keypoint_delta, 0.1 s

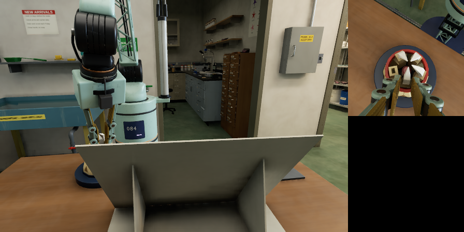R -244 261 580, -20 94 29, 83 0 56, 23. Camera 399, -1 29 96, 100 2 0

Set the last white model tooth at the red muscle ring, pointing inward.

R501498499
